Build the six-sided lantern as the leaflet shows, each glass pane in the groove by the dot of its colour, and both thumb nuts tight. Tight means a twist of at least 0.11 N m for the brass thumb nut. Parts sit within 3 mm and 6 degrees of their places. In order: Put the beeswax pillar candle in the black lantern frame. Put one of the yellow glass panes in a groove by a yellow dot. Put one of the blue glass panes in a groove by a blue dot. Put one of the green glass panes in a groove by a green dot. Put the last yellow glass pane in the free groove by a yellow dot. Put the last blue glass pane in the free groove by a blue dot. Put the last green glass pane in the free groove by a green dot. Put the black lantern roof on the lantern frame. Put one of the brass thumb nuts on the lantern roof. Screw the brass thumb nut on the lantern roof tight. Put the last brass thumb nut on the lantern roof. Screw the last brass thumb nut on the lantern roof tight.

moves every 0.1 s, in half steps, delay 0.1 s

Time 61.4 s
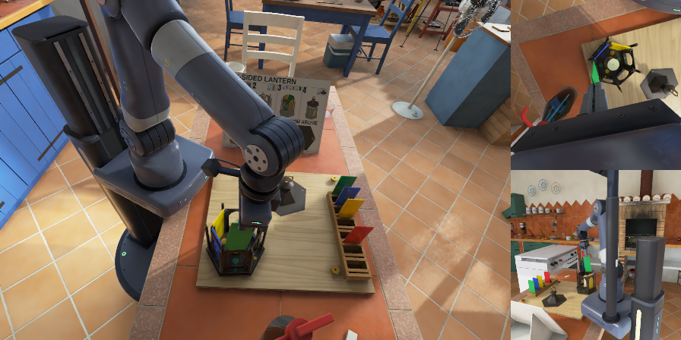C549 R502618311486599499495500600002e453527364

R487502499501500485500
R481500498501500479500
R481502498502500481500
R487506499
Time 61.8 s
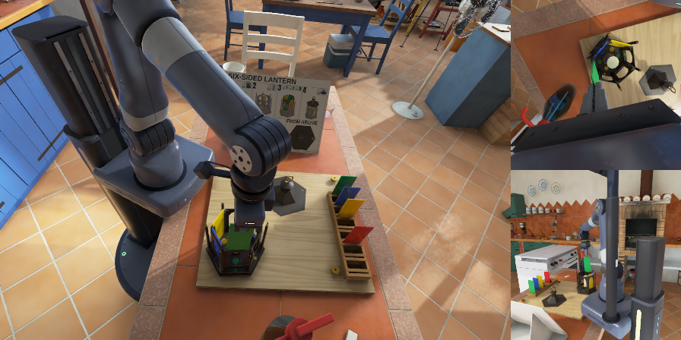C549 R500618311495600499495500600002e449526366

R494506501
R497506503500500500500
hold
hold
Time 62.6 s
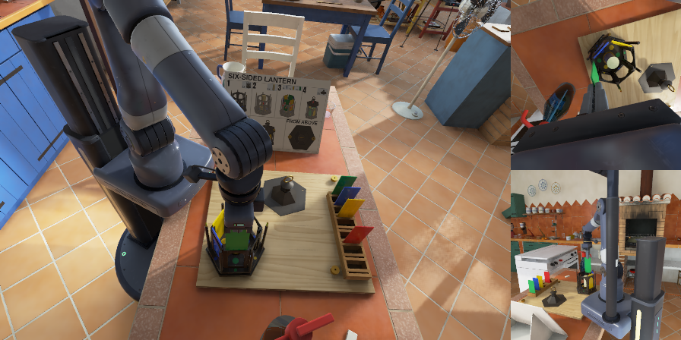C549 R499621312500600500495500600002e447525367

R498570500
R498578499
R498576500
R498562500
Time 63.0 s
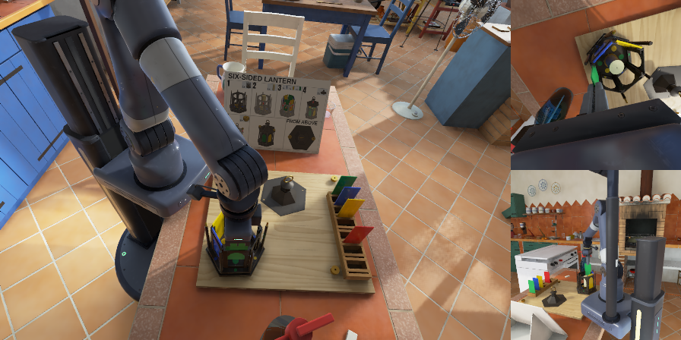C549 R499635312500600500495500600002e452527362

R498544500
R498530500
R498520500
R498508500
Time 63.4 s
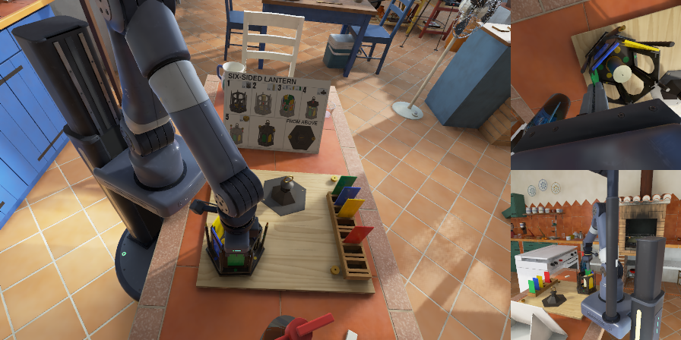C549 R499647312501600500494500600002e457530356

hold
hold
R498504500500500502522
hold
hold
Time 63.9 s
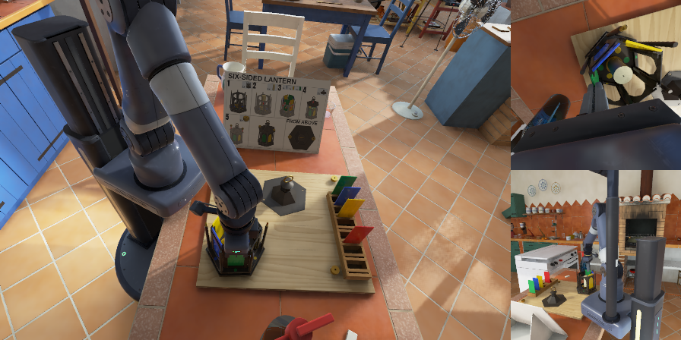C549 R499647312501600500494500600003e458530356

hold
hold
hold
R500488500
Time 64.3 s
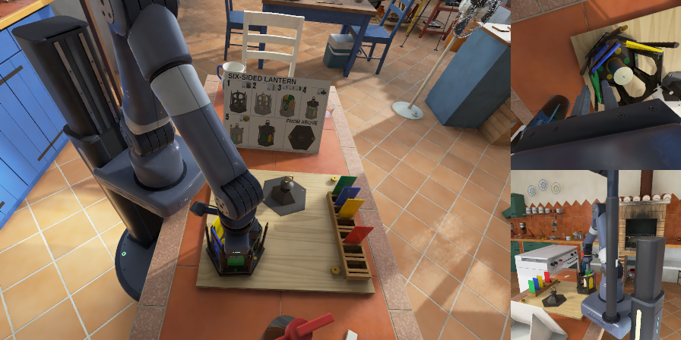C549 R498648312500600500494500600024e458530356

R500468500
R514454507
R538446520
R562458532500502500500
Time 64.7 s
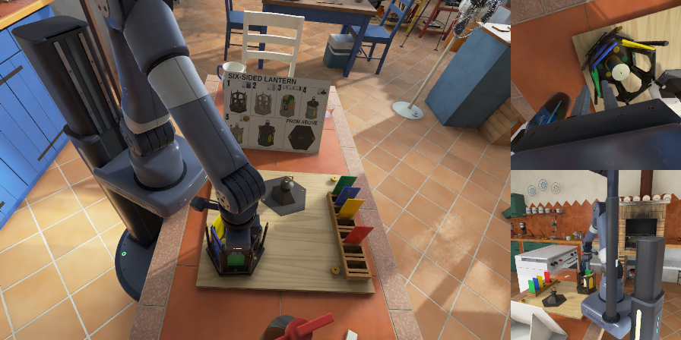C549 R500642312500600500494500600024e456529359

R580482540
R589502544
R594504547502502500500
R592504547
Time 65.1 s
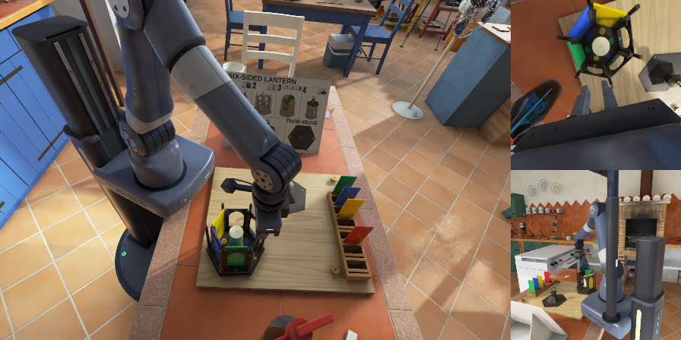C549 R516637320500600500495500600024e461530361

R590504546500502498500
R592504545500502498500
R592504547502502500500
R592504545502502500500
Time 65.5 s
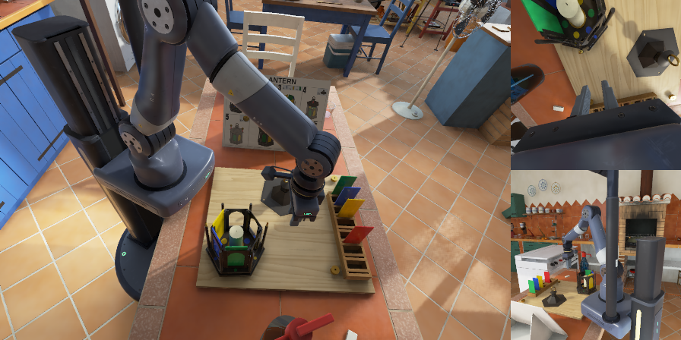C549 R537638330500600499497501600024e473534362

R590504546
R592504545500502498500
R589502544
R592502545
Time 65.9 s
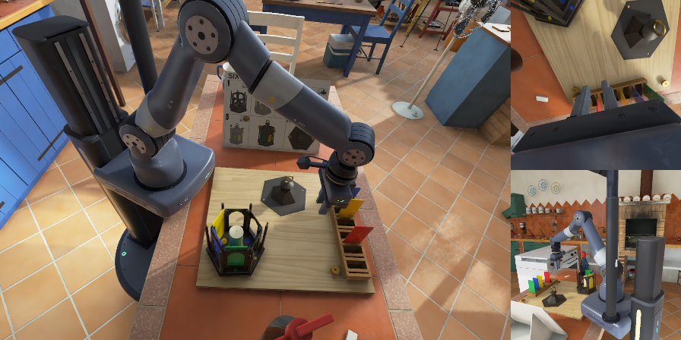C549 R557639340500600500499500600024e486541363

R590504546502502500500
R590504546
R589506544
R568514535500502498500
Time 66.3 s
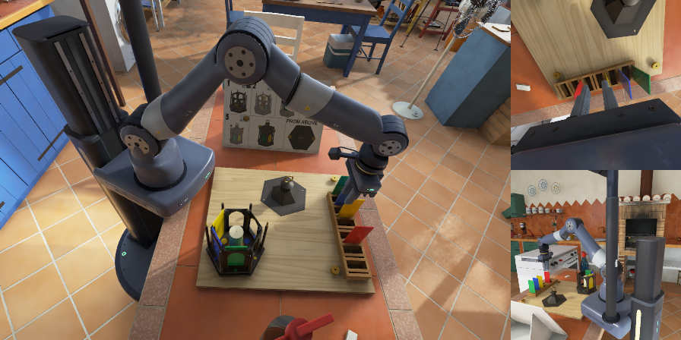C549 R578640349499600500500500600024e501553366

R536524520
R512522507
R504514501
R502506501
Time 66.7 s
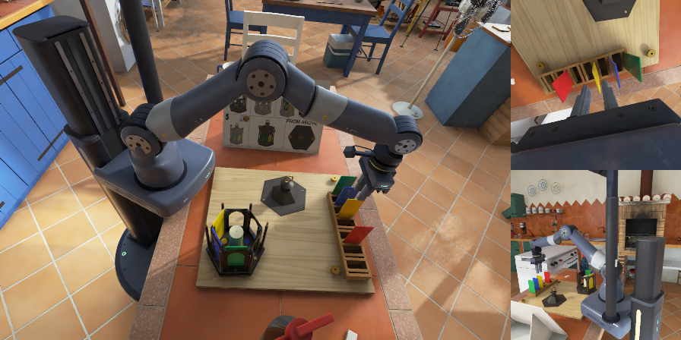C549 R588644355500600500501500600024e508562368

R500500500
hold
hold
hold
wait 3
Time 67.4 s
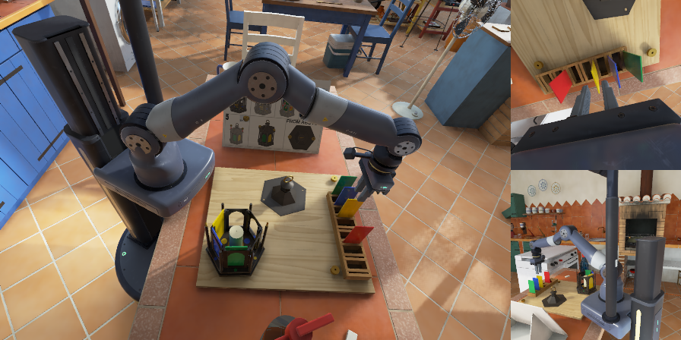C549 R589645355500600500501500600024e509562368

R496498499
hold
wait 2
R498512499
R498526499
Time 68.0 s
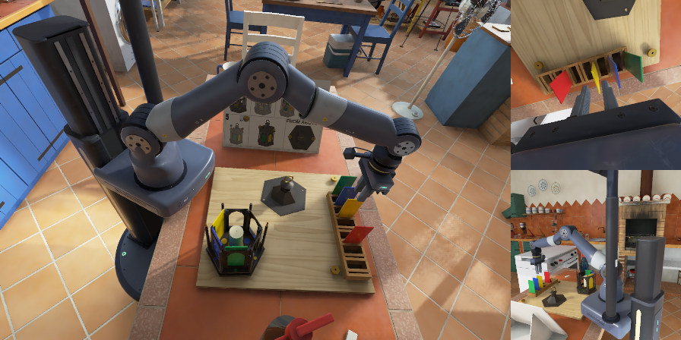C549 R589645355500600500501500600024e509562368

R498534499
R498530499
R498518499
R496504501
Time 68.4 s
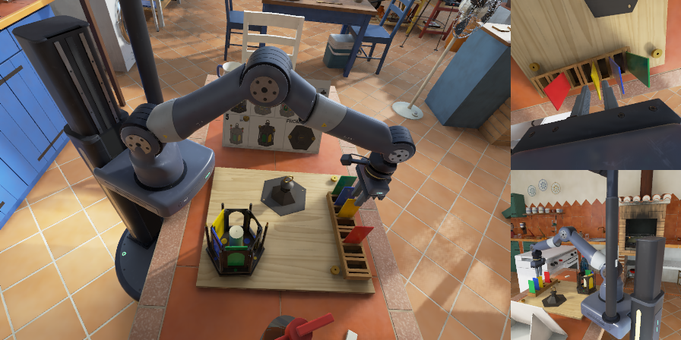C549 R589652354500600500501500600024e510564368

hold
hold
R500498498500500500476
hold
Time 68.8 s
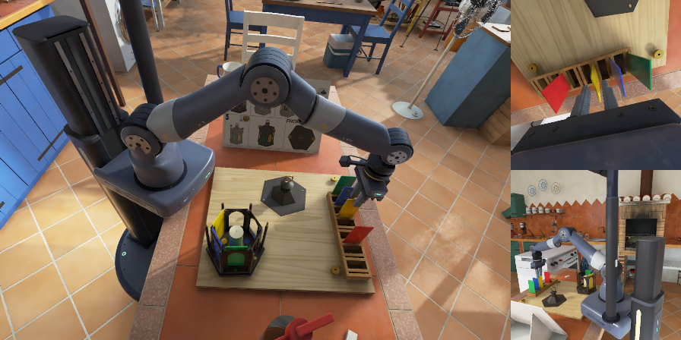C549 R589652355500600500501500600024e510564368

hold
hold
hold
hold
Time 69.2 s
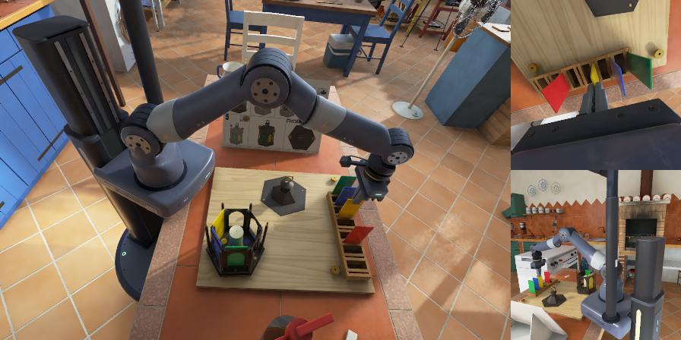C549 R589653354500600500501500600002e510565368

R498494500
R498476500
R498454499
R496444499
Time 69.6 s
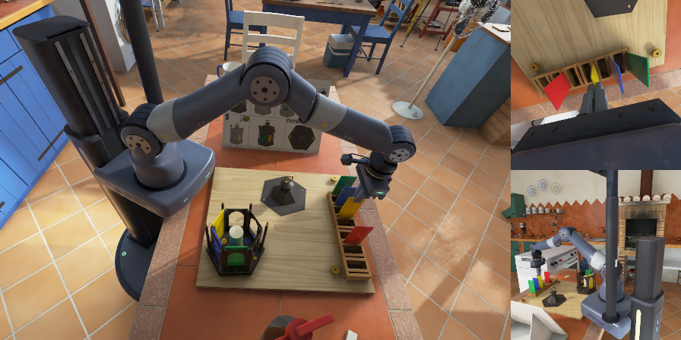C549 R589649355500600500501500600002e510564368

R496450499
R498468500
hold
R498498499
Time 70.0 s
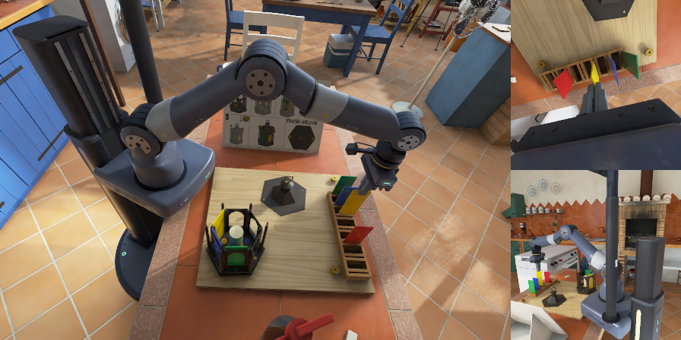C549 R589641355500600500501500600002e508561368

hold
R495496497
R482490492500494500500
R465480484500486500500
R444466473500478498500
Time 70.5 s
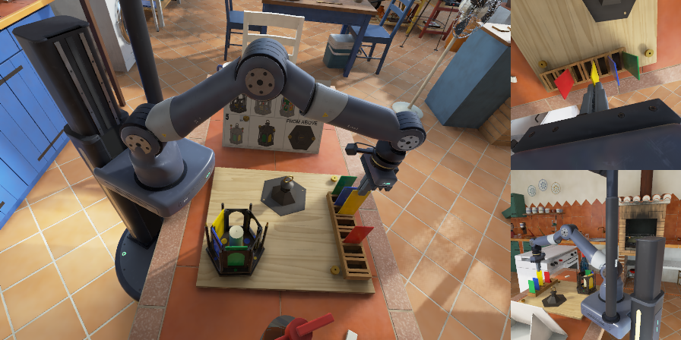C549 R587640354500600500499500600002e507560368

R425456465500470498500
R414450460500466500500
R414452460500466502500
R416452459500466500500
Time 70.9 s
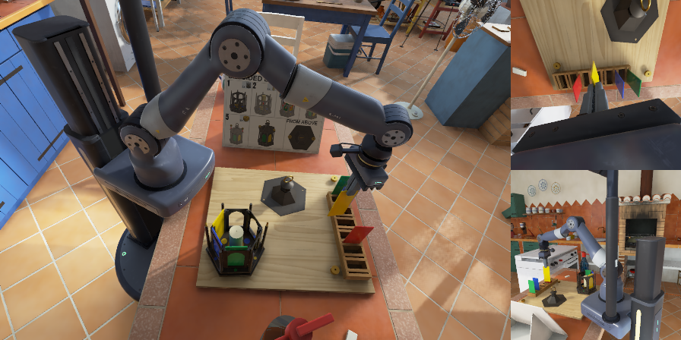C549 R572632347501600500478500598002e494547366

R414452460500464500500
R411450458500464500500
R413452458500466502500
R416452459500466502500
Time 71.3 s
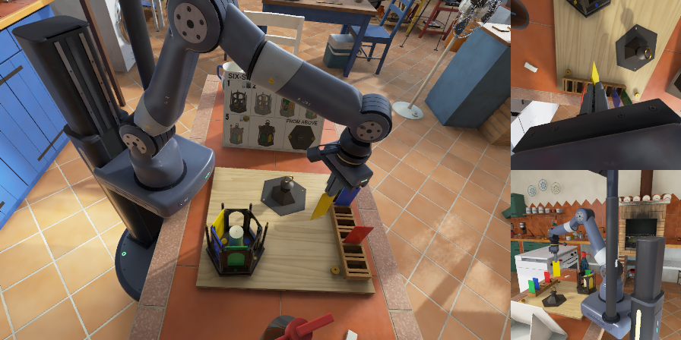C549 R554622339501600500453500588002e478536365

R414452460500464500500
R414452460500466500500
R414452460500466500500
R416452459500466500500
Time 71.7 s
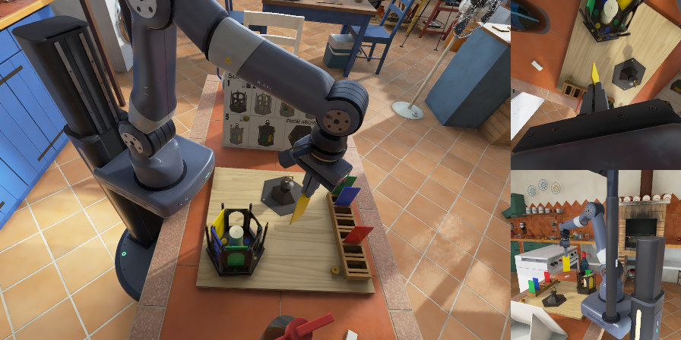C549 R535612330501600501432500573002e463529366

R418456460498466500500
R418470460498466500500
R427492464500470500500
R451514475500480500500
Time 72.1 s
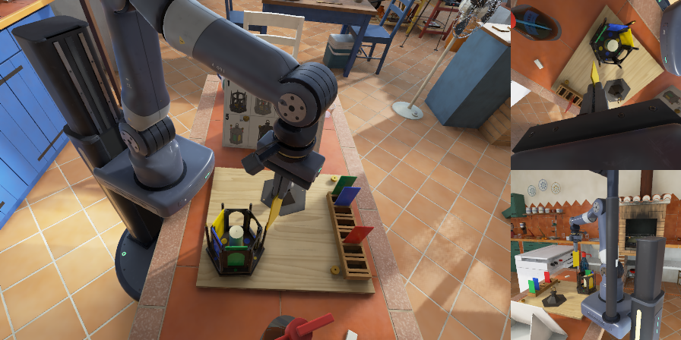C549 R517603322501600500416501554002e450526369

R479528491
R496524499
R500512498
R498506500
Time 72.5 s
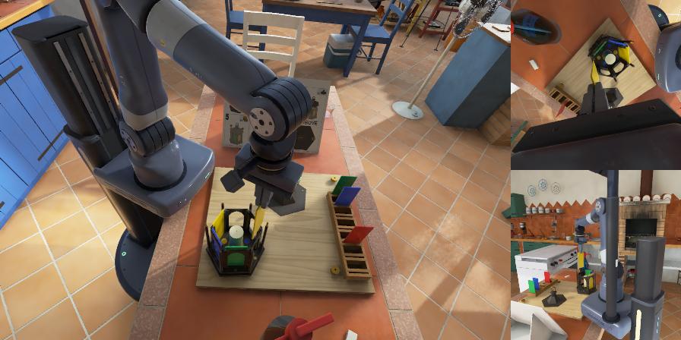C549 R511608319501600500411500546002e448525370

R498502500
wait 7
R500500500
hold
R500500500
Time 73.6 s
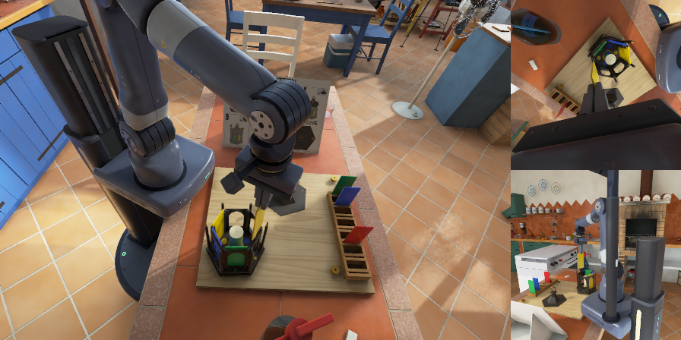C549 R511609319501600500411500546002e448525370

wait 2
R501514504493498504500
R502528508485498508500
R503532512482498511500
R500528510483500508500
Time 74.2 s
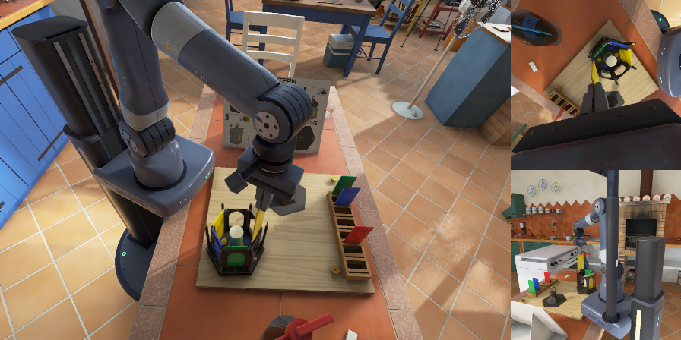C549 R511612320498600495411500545002e449525370

R501522506491500504500
R500518500
R500510498
R502502500
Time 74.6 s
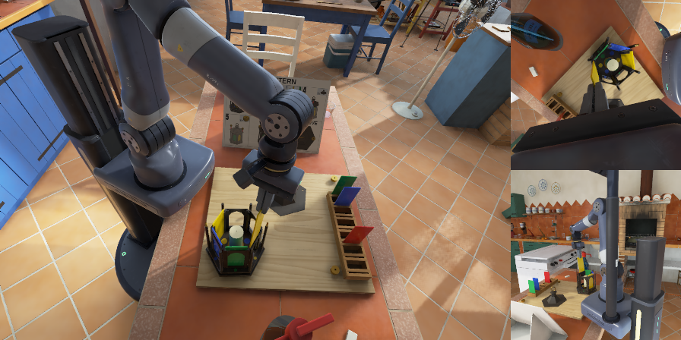C549 R512617321493599488411500545002e451526370

R506498507
R507500513
R501500504507500496500
R493502489515500492500
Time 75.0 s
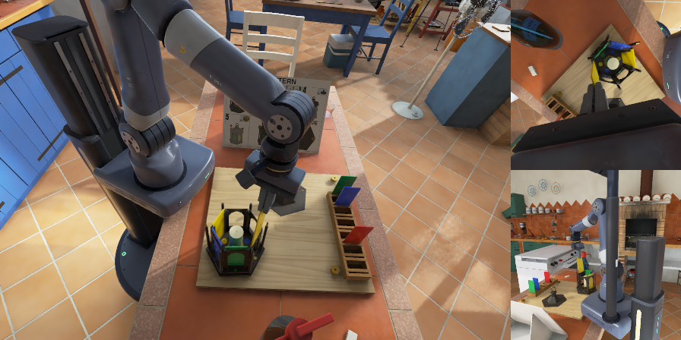C549 R513618322493599488411500545002e451526370

R489504482518502491500
R492504483517500492500
R493506489509500496500
R495506495
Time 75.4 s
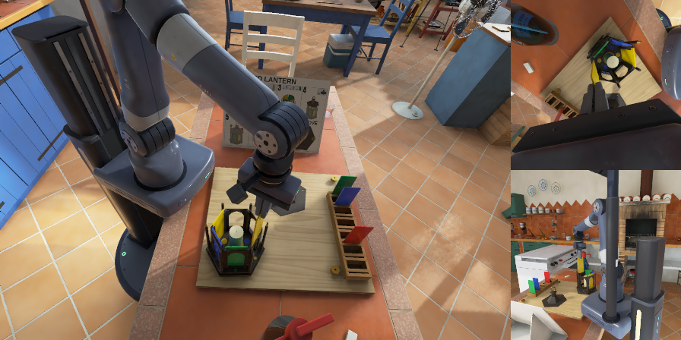C549 R512618319499600499411500545002e451526368

hold
hold
hold
R498516500
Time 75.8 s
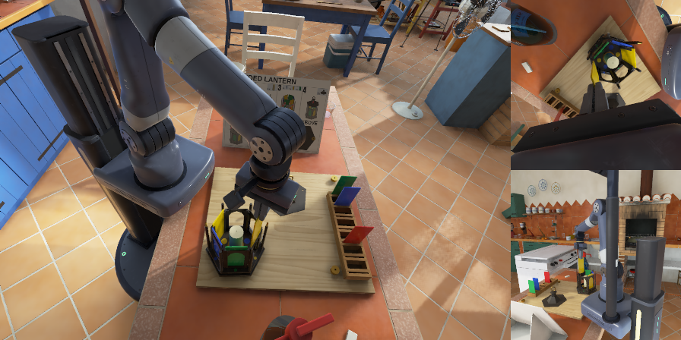C549 R511619319499600500411499545002e452526367

R498534500
R498556499
R498570499
R498580499
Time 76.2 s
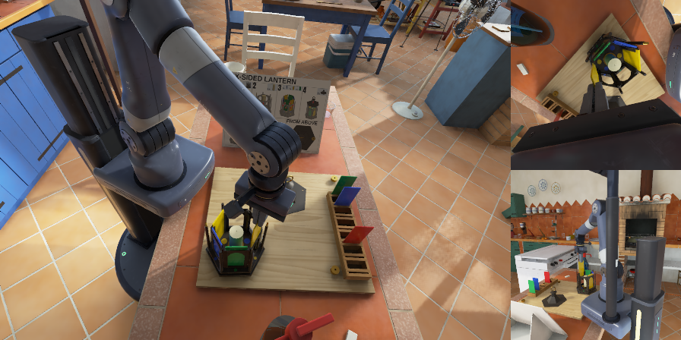C549 R511629319499600500411499545002e454527365

R498578500
R498562499
R498546499
R498528499
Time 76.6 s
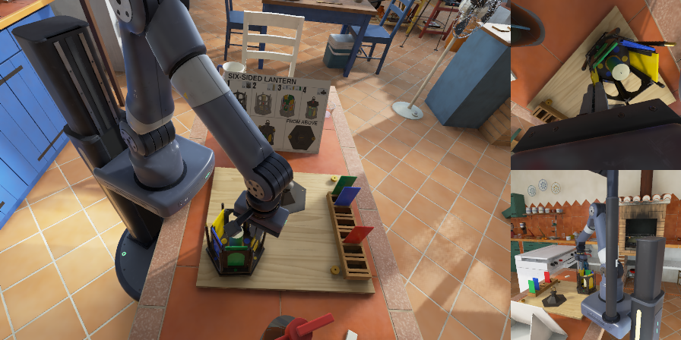C549 R511644319500600500411499545002e461530359

R498520499
hold
R498502499
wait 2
R498502499500500500522
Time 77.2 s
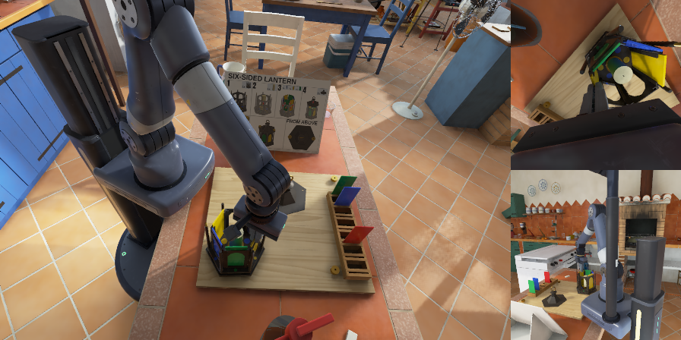C549 R511647319500600500411500545002e463531357

hold
hold
hold
hold
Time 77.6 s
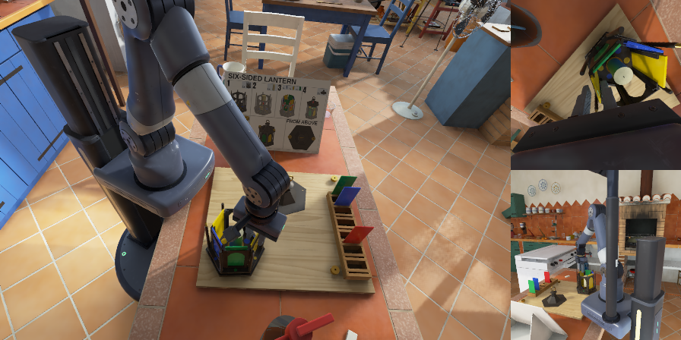C549 R511648319500600500411500545024e463531357

hold
R500488500
R500468502
R515452511500506500500
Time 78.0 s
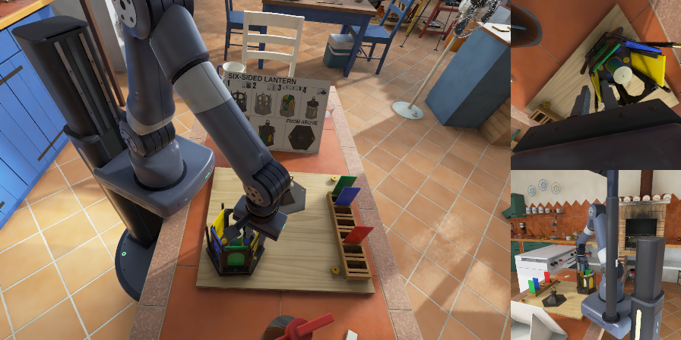C549 R511646319500600500411499545024e463531358

R540448527500518500500
R564462542500526500500
R580484550500532500500
R586500555500536500500
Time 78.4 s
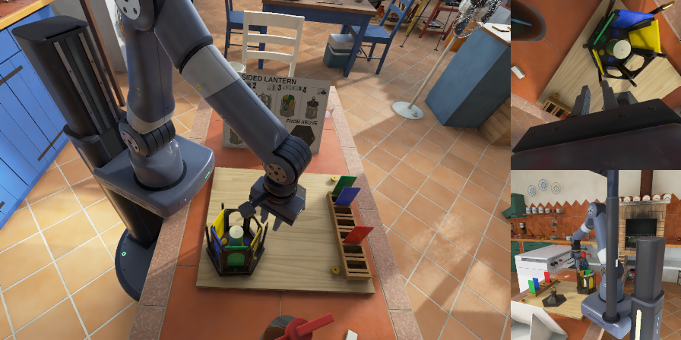C549 R521637325500600500418500558024e462530362

R586504557500538500500
R588504557502538500500
R588506557502536500500
R588506557500536500500
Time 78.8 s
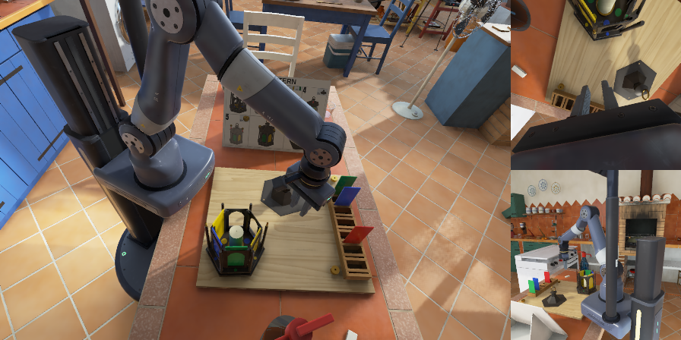C549 R541638337499600500438500578024e473534364

R588504557500536500500
R588504557502538500500
R588504557501538498500
R586504555500536498500
